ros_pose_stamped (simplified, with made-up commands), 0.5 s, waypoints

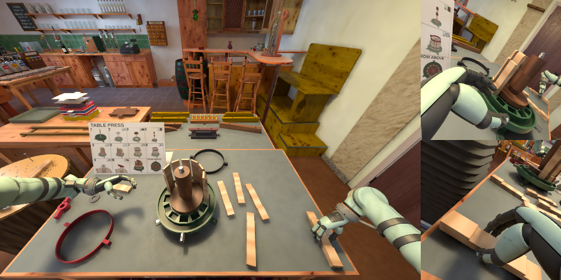R 303 -421 23, -35 3 -94, 9 100 0, 25, tips 12 20 104, 20 58 105, 5 58 105. L 427 320 142, -48 -85 -22, -87 49 1, 42, tips 13 -12 104, 20 -66 105, 5 -67 106. Base. Head 0 32. Camera 123 -1 630, 79 0 -62, 0 -100 0
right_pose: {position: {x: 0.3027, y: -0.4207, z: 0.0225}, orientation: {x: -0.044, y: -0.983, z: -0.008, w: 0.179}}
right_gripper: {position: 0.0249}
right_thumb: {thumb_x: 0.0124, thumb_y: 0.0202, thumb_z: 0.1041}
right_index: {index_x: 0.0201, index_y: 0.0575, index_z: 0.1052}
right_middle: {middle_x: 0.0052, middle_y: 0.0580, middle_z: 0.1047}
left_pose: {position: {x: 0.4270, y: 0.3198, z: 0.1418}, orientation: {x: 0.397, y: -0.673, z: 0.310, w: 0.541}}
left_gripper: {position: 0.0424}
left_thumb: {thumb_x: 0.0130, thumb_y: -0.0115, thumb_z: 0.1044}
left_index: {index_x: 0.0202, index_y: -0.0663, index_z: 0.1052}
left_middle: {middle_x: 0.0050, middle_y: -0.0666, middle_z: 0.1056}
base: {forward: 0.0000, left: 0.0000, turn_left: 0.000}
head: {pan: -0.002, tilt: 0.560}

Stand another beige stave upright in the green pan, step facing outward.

right_pose: {position: {x: 0.3287, y: -0.3516, z: 0.0620}, orientation: {x: -0.012, y: -0.997, z: -0.015, w: 0.072}}
right_gripper: {position: 0.0113}
right_thumb: {thumb_x: 0.0145, thumb_y: 0.0419, thumb_z: 0.0974}
right_index: {index_x: 0.0187, index_y: 0.0474, index_z: 0.1022}
right_middle: {middle_x: 0.0055, middle_y: 0.0496, middle_z: 0.1022}
left_pose: {position: {x: 0.4268, y: 0.3200, z: 0.1418}, orientation: {x: 0.397, y: -0.673, z: 0.310, w: 0.541}}
left_gripper: {position: 0.0427}
left_thumb: {thumb_x: 0.0131, thumb_y: -0.0116, thumb_z: 0.1044}
left_index: {index_x: 0.0202, index_y: -0.0666, index_z: 0.1052}
left_middle: {middle_x: 0.0059, middle_y: -0.0659, middle_z: 0.1046}
head: {pan: -0.005, tilt: 0.560}
